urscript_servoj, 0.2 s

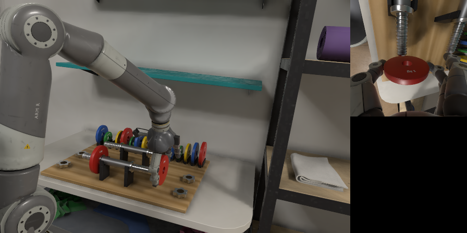R joints 14 0 -9 120 -3 52 -48, 511 -147 105, 29 2 -96, 95 7 29, 102, tips 0 -69 176, 30 95 176, 0 57 178, -30 94 176. Torso joints 602. Base. Camera -299 -486 522, 91 34 -24, 37 -92 9
servoj([0.2360, 0.0037, -0.1587, 2.0972, -0.0488, 0.9139, -0.8292])
rq_move(84)
set_thumb([0.000, -0.069, 0.176])
set_index([0.030, 0.095, 0.176])
set_middle([0.000, 0.057, 0.178])
set_ring([-0.030, 0.094, 0.176])
set_torso([0.602])
set_base([0.000, 0.000, 0.0000])

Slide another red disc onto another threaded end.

servoj([0.2266, -0.0119, -0.1497, 2.1284, -0.0724, 0.9090, -0.7959])
rq_move(110)
set_thumb([0.000, -0.030, 0.174])
set_middle([0.000, 0.004, 0.165])
set_base([0.000, 0.000, 0.0002])
